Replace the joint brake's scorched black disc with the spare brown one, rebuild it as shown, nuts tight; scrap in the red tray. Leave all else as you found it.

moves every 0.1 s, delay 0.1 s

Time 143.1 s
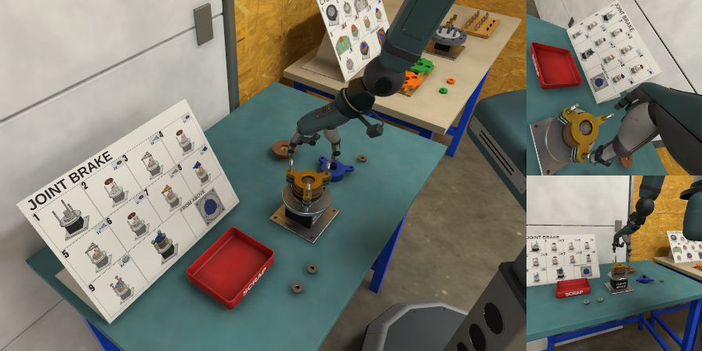C544 R527651423500600510401499513057t515498624i515596626m506544574e588517409

R498520497
R500525499
R501529500
R500529500
R500526500
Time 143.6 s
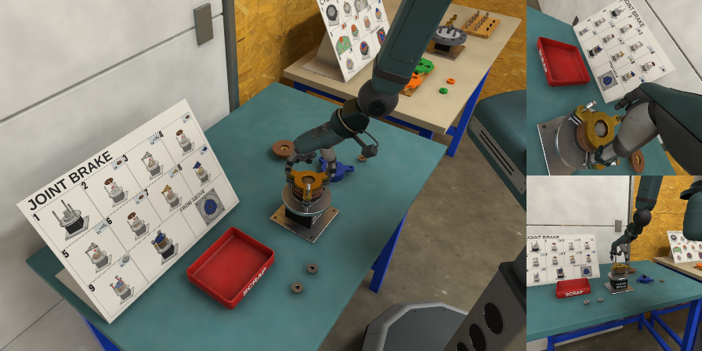C544 R526664420500600509401499512057t515498624i515596626m506544574e579529410

R501520500
R500514500
R500507500
hold
hold
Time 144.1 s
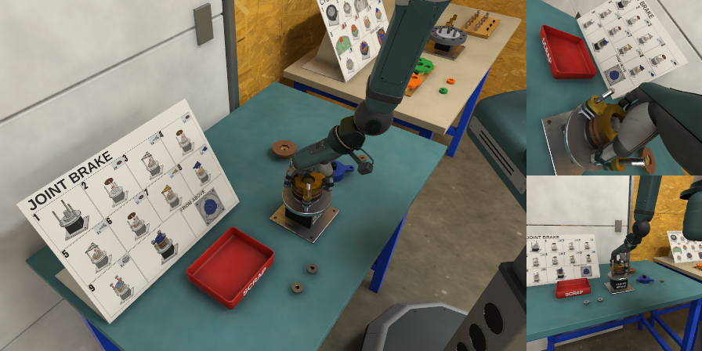C544 R526672420500600509401499512057t515498624i515596626m506544574e575534411

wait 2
Rt500505500i500497500
hold
Rt500504500i500497500
Rt500504500i500497500
Rt500504500
Rt500504500i500497500
Rt500499500i500497500
R500500500
Rt500504500
Rt500516500i501488500m500500498
Rt501525498i502478499m500500497
Rt501527497i502474498m500500497
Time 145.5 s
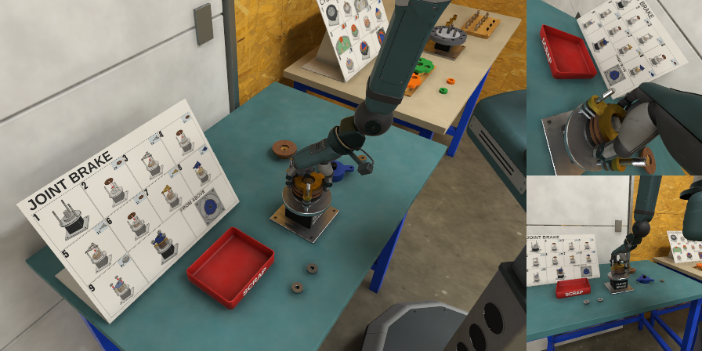C544 R526672420500600509401499512045t515506625i515588626m506544573e575534411

Rt501528496i502473497m500500497
Rm500500497
Rm500500497
Rm500500497
hold
R500496500m500500497
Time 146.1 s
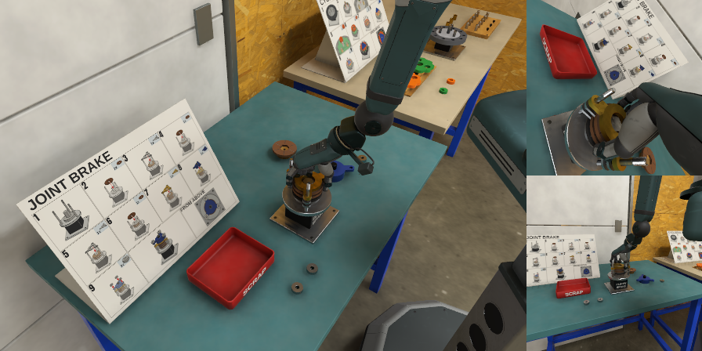C544 R526672420500600509401499512044t515507624i516587626m506544567e575534411

R500490500
R500483500m500500497
R500479500
R500478500
R500478500m500501499
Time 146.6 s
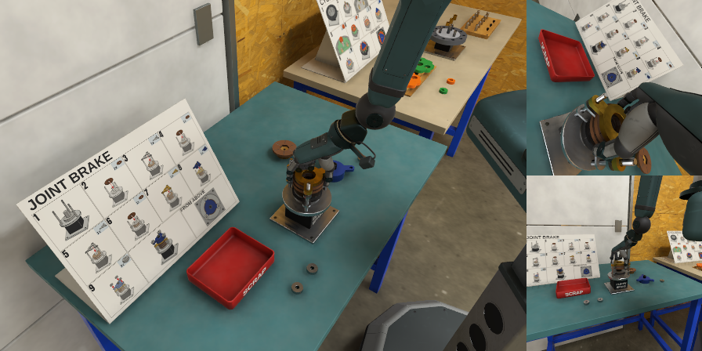C544 R526666420500600509401499512044t516507624i516587626m506544563e579528410

R500478500
R500476500
R500476500
R500477500
R502480502
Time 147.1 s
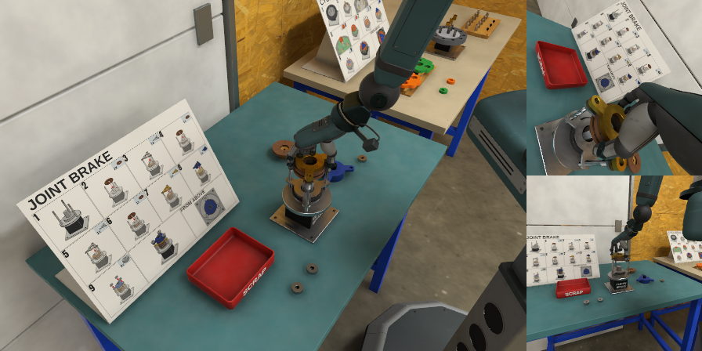C544 R526655420500600509401499512044t515507624i516587626m506545563e586519409

R504482506500501500500
R508486512500503500500t502527497
R511492518500505500500
R515496526500507500500
R519498534500509500500
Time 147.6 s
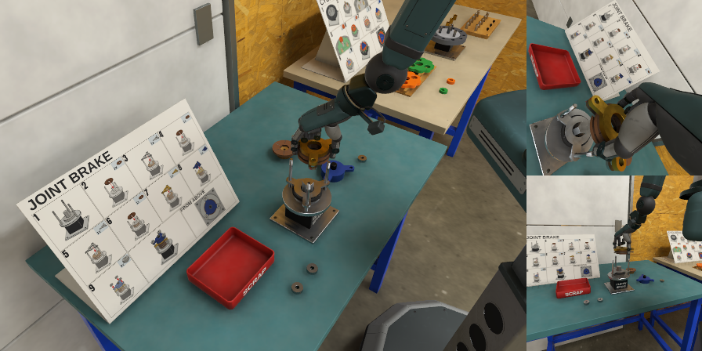C544 R529649426500600509401499517044t516507624i516587626m506545563e591515411

R524498541500510500500
R526498545500512500500
R526503545500512500500
R524511542501511500500
R520524534501509500500
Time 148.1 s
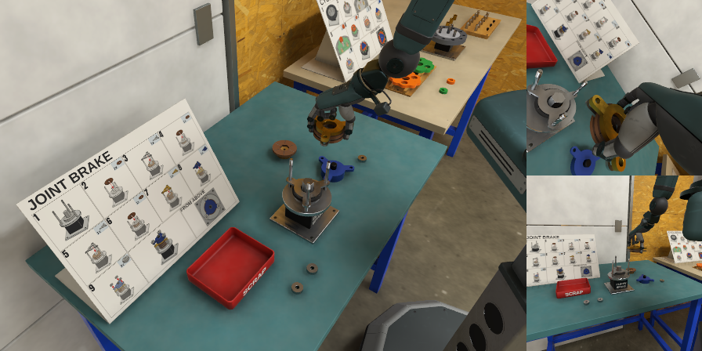C544 R541650446502600509407499536044t516507624i516587626m506545563e595516422

R514537525500506500500
R511546518500505500500
R509549515501504500500
R508546513501503500500
R507541510500502500500
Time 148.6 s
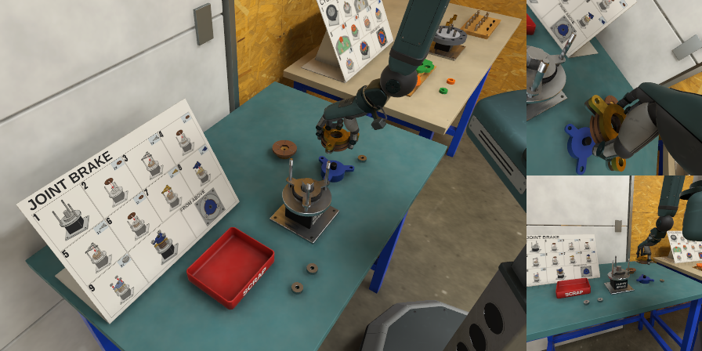C544 R547671457503600509411499545044t516507624i516587626m506545563e586534435

R505532507500502500500
R503523504
R501513501
R501505500
hold
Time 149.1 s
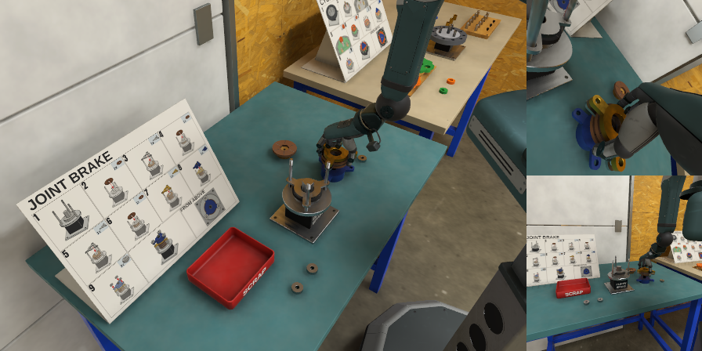C544 R548685460503600508412499547044t516507624i516587626m506545563e582545439

hold
hold
hold
R500506500
R500513500
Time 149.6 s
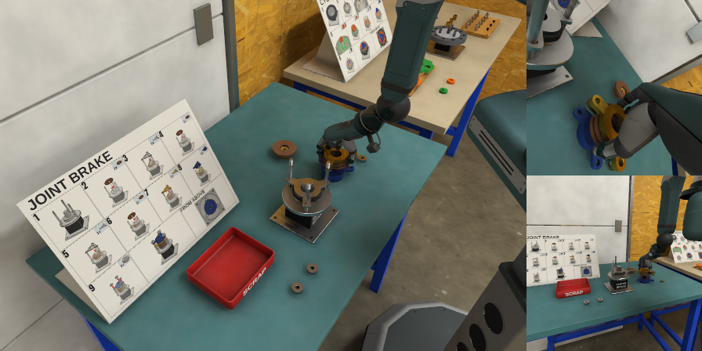C544 R548685460503600509412499547044t516507624i516587626m506545563e582546440

R500515499
R500511500
R501506500
R501501500
hold
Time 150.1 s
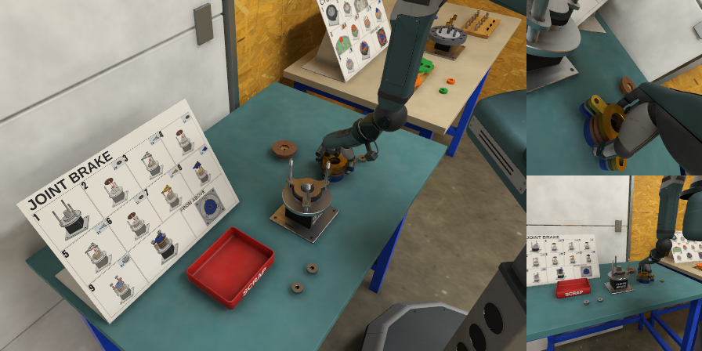C544 R548692460503600509412499547044t516507624i516587626m506545563e580551441

hold
R500500500t501514500i500487500
Rt500501500i500500501
Rt500498500i500502500
Rt500496500i500504500
Rt500492500i500506500m500499503
Ri500506500m500499507
Rt500497500i500502500m500498507
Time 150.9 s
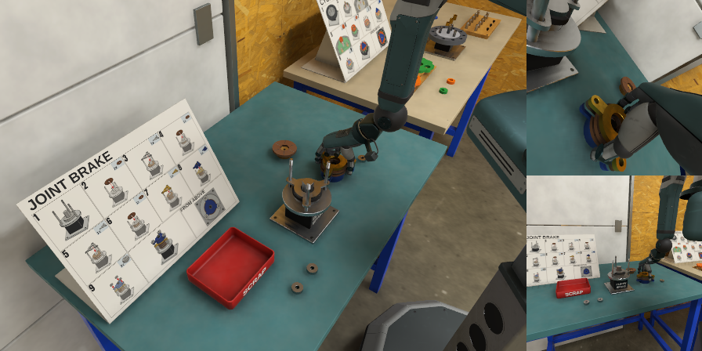C544 R548692460503600509412499547056t516498624i515595626m506544566e580551441

Ri500499499m500500506
Rm500500505
hold
Ri500501500
hold
Rm500500501
hold
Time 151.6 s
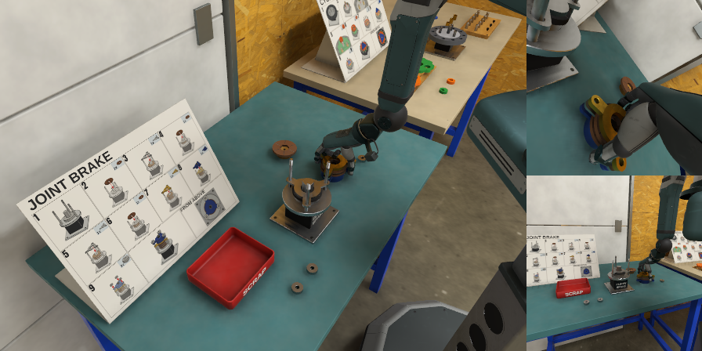C544 R548692460503600509412499547056t516498624i515595625m506543574e580551441

hold
R500491500i500501500
R500480500
R500467499
R500459497500499500500
R497452494500498500500
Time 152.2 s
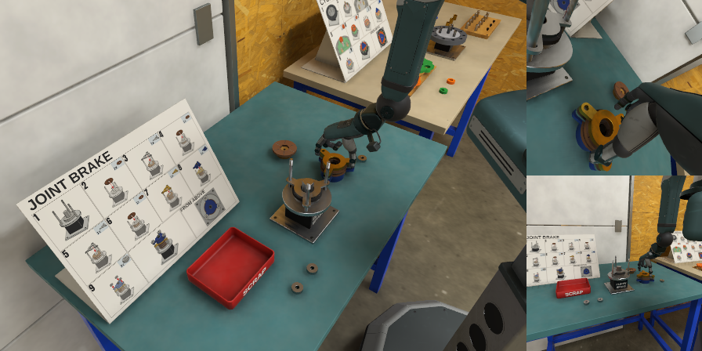C544 R548680459503600509412498547057t516498624i515596625m506543574e584540438

R495449490500497500500
R492448487500496500500
R490450483500495500500
R486458476499493499500
R483469468499492499500
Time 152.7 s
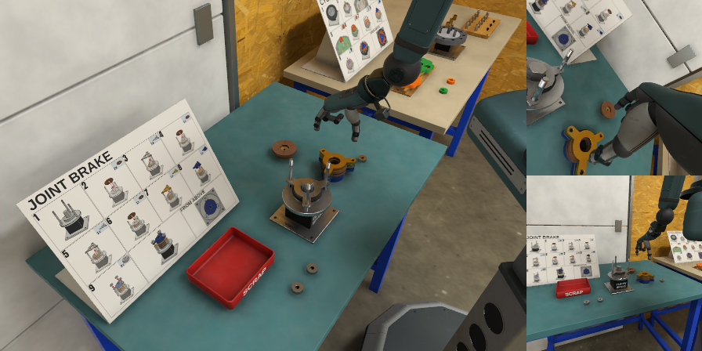C544 R544654452502600509408498539057t516498624i515596625m506543574e594518425

R477483460500489500500
R474494454500488500500
R473499453500488500500
R475501455499489500500
R479501462500490500500
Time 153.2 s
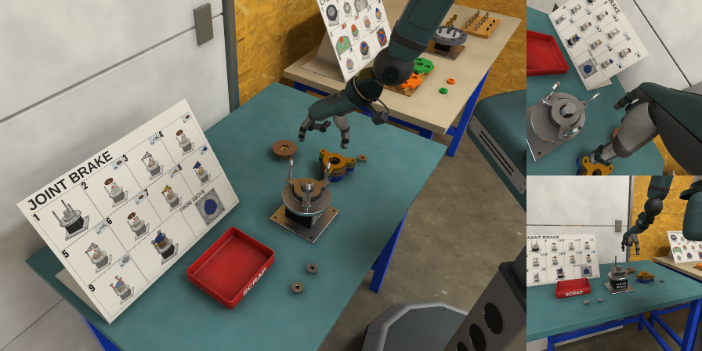C544 R531650430501600509402499520057t516498624i515596625m506543574e591516413

R483502470500492500500
R488507478500495500500
R492512485499497500500
R496518491
R499523497
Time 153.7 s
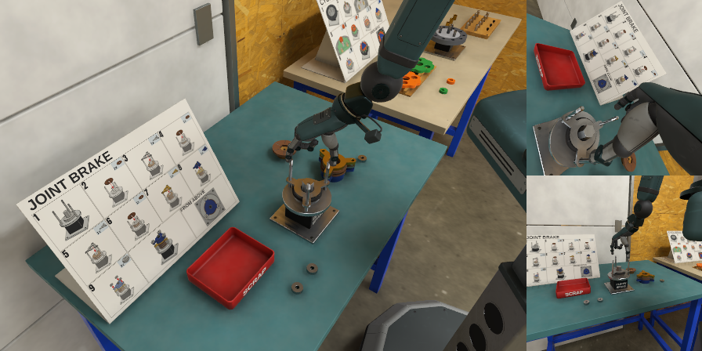C544 R526655421500600509401499511057t516498624i515596625m506543574e585520409

R500528499500500501500
R500532500
R500533500
R500531500
R501524500
